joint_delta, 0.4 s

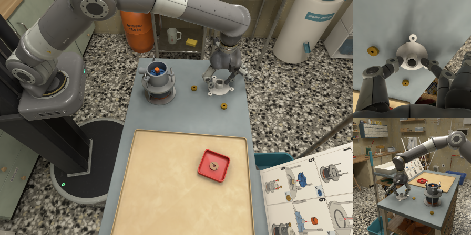R joints 16 45 21 73 -38 76 -22, 723 -41 893, 0 0 -100, 99 12 0, 44, tips 0 -35 176, 30 124 157, 0 33 178, -30 125 157. Torso joints 675. Camera 476 -603 1563, 6 53 -85, 99 -14 -2

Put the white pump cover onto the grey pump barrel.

R500500500501501498501491t500505500i500500500m500495500r500500500
